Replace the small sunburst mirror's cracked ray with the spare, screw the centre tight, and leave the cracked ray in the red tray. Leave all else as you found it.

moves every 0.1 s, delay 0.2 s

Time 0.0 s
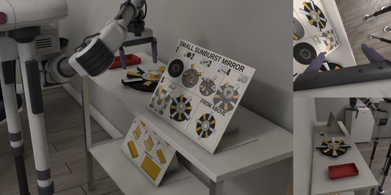C524 R497629615509599495407507464110e466595534

hold
B500501500
B500504499
B500509498
B501514498
B501518497
B501523496
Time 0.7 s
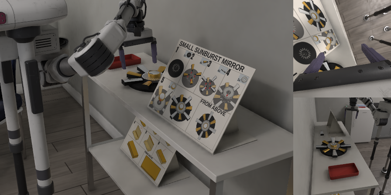C524 R496629616509599495407507465110e465595535

B501527495
B501530495
B501533495
B501537494
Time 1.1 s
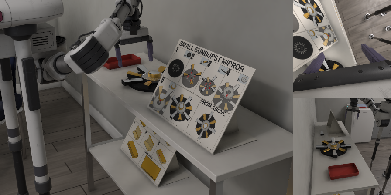C524 R492629622509599495406507466110e461595542

B502540493
B502542493
B502544493
B502545493
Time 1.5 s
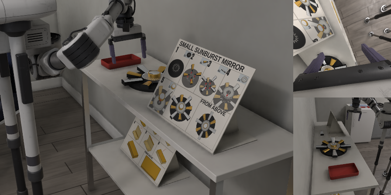C524 R485629632509599495406507467110e453595553

B502547492
B502547492
B502547492
B502547492
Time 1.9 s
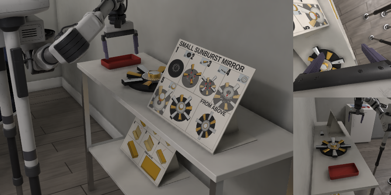C524 R478629646509599494405507469110e443595567

B502546492
B502545493
B502543493
B502541493
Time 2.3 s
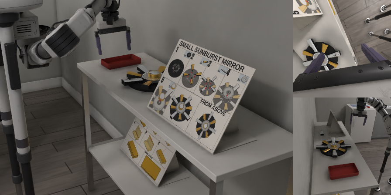C524 R470629660509599494404507471110e433595582

B502538493
B501535494
B501532495
B501528496
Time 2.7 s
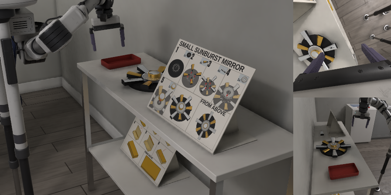C524 R463629672509599494404507473110e425595595

B501524496
B501520496
B501516497
B501511498
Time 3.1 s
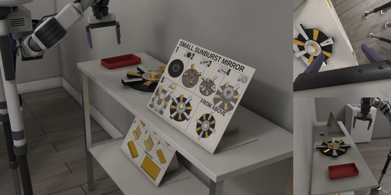C524 R458629681509599494404507474110e420595605

B500506499
hold
hold
hold
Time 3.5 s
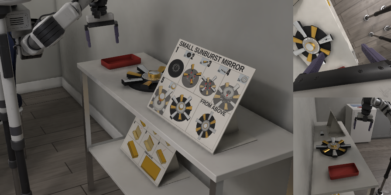C524 R456629685509599494403507475110e417595609

hold
hold
R505502501501509500500
R510504503502519499500
R515505504504529498500
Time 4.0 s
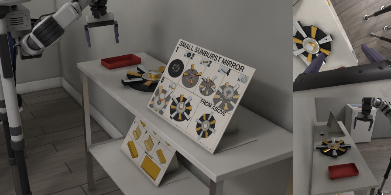C524 R456629685509599494403507475110e417595608

R517506505505534498500e506498504
R519506505505537498500e509500505
R520507505505538498500e512503506
R520507505505538498500e512504506
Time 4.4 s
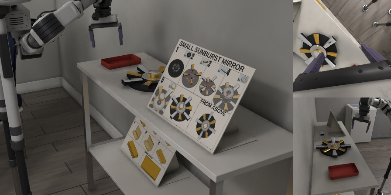C524 R461631686509600495401509511110e418592610

R520507505505538498500
R520507505505538498500e511502506
R520506505504538497500e512503506
R520507505505538498500
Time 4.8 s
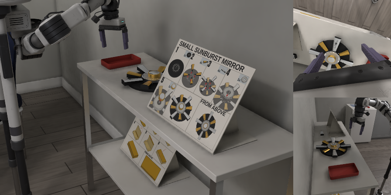C524 R470634689508600497421509560110e422593612

R520507505505538498500
R519507505505538498500e511504506
R519507505504538498500e513505507
R520507505504538499500e512502508
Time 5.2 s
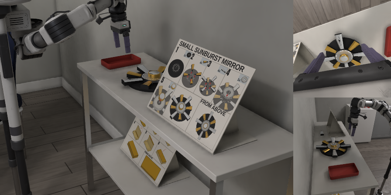C524 R478637691510599498463506593110e426593615

R520507504504538499500e515506509
R519507505504538499500e516508509
R519508505503538500500e513501511
R519507505503539501500e510493514
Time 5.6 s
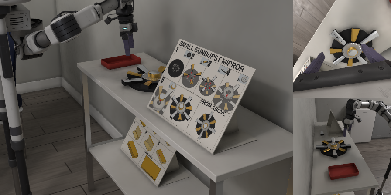C524 R486640693511599497516501599110e432595619

R519506505503539501500e514502513
R519506504503538501500e517510511
R519508504503538501500
R519508505503538501500
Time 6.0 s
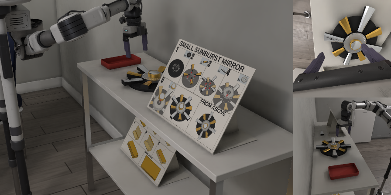C524 R493643695508600496565498576110e437595624

R519507506503538501500
R519506505503538501500e509497513
R518507505503538501500e508495513
R518506505503538501500e508497513
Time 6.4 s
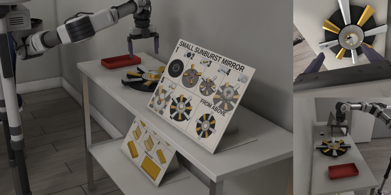C524 R501646697504600497595498532110e443597629

R518506505503536501500e508499512
R515505504502529501500
R511504503501520500500
R505502502501511500500
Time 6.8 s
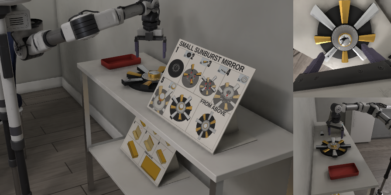C524 R508649699500600499598500479110e446596634

hold
hold
hold
R500512499500499500466
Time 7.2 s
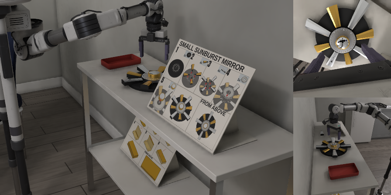C524 R511650700500600500592501460110e448596636

R501524499
R501532499499499500500
R500531500499499500500e503511498
R500527499e503509499
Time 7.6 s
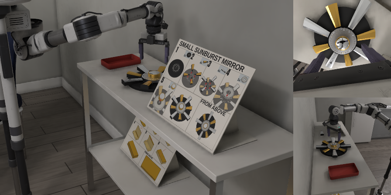C524 R511654700500600500592500461110e448599635

R500522499e502509498
R500519500e502509498
R500517500e502507499
R500510500
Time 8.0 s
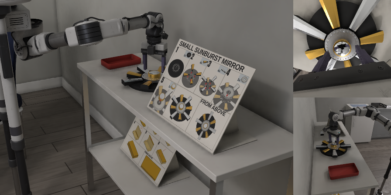C524 R511665700499600499592500462076e450603634

hold
hold
hold
hold
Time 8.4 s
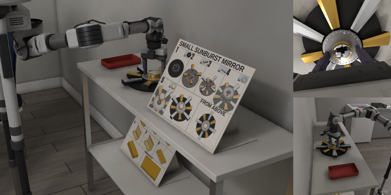C524 R511670700500600499593500462076e450605634

R501500500
R501500501500500500460
R500501501500500500460
R500501500500500500460
hold
R500500500500500500460
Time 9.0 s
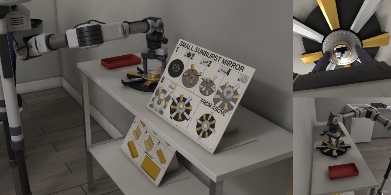C524 R511670700500600499593500462076e450605634

R500500500500500500460
R500500500500496500490
R500499500500477500490
R500499500500456501490e501508498
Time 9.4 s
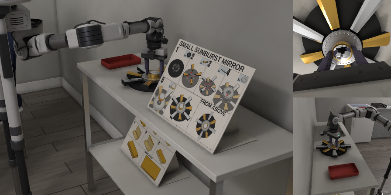C524 R511670700499600499593500462057e450605634

R500499500500444501500
R500499500500442501500e502509499
R500499500500441501500
R500499499499441501500e502507500
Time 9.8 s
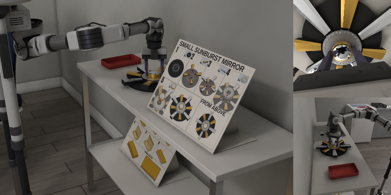C524 R511670700500600499599501511057e451608633

R500499499499441501500
R500499499499442501500e502506501
R500499499499442501500
R500499499499441500500e502503502
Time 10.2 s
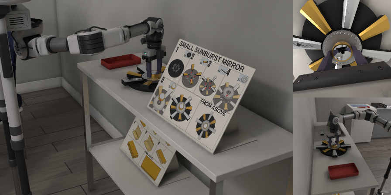C524 R511670700500600500559500581057e451612633

R500499499499441500500
R501499499499441500500e502503502
R501499499499442500500
R501499500499442500500e502503502
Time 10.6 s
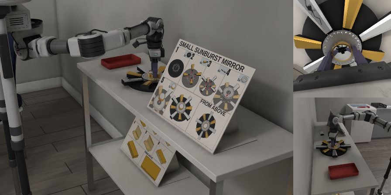C524 R511670700499600500481500598057e452615632

R501499500499441499500
R501499500499441499500e501505500
R501499500500441499500
R501499500500441499500e500504499
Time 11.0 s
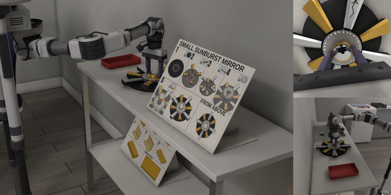C524 R511670700498600500415499553057e452617633

R501499500500441499500
R501499500500442499500e500501500
R501499500500442499500
R501499500500441499500e500501500
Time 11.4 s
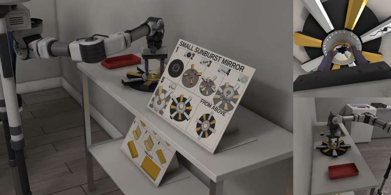C524 R511670700499600500403498474057e453620633

R501499500500441500500
R501499500500441500500e500502500
R500499500500441500500
R500499500500441499500e500500500
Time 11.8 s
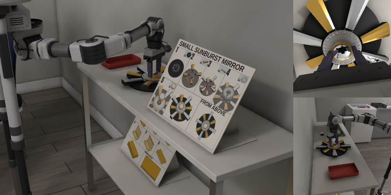C524 R511670700499600499453499412057e453621633

R500499500500441499500
R500499500500445500511
R500499500500464500500e500501500
hold
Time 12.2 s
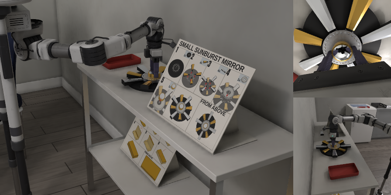C524 R511670700499600499533499405057e453622633

hold
hold
hold
R500501500500523500500
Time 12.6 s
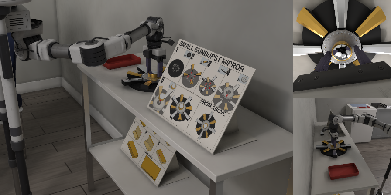C524 R511670700499600499561500420068e453622633

R500501500500546500500e500498500
R500500501500559500500
R500500501500560500500e500494501
R500500500500560500500
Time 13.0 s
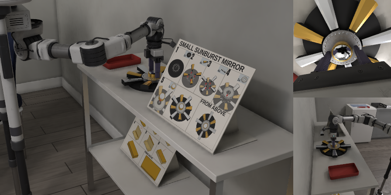C524 R511670700499600499524499403068e453622633

R501500499500560500500
R500500500500560499500e499495499
R500501500500559500500
R500500500500559500500e499493500
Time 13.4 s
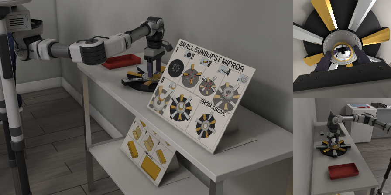C524 R512670700499600499444499417068e453621633

R500500500500560500500
R500500500500560500500
R500499500500560500500e499496499
R500500500500560500500
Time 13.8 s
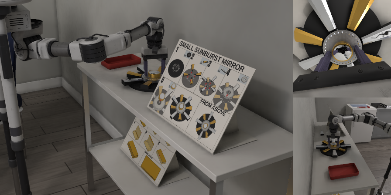C524 R511670700499600499401499486068e453619633

R500500500500560499500e499492500
R500501500500559500500
R500500499500559500500e498493499
R500500500500560500500
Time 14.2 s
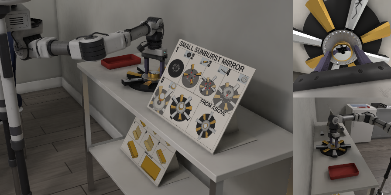C524 R511670700500600499424500564068e452618633

R500500500500560499500e498490500
R500500500500560500500
R500499500501560500500e498491500
R499500500501560500500
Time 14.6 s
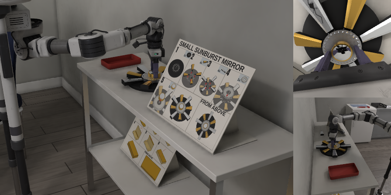C524 R512670700499600499496501600068e452615633

R499500500500560499500e498491500
R500500501500559500500
R500500500500556500500e499491502
R500500500500537500500
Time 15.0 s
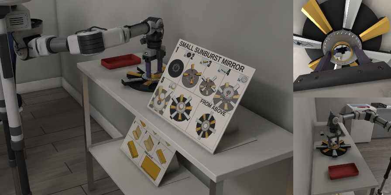C524 R511670700499600499572501569068e451612633

R500500500
hold
R500500500500500500460
R500500500500500500460
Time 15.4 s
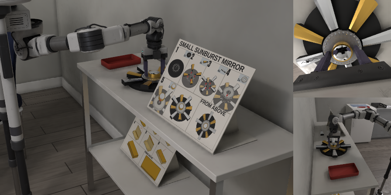C524 R511670700499600499594501533068e451609634

R500500500500500500460
hold
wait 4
R500500500500500500460
R500500500500500500490
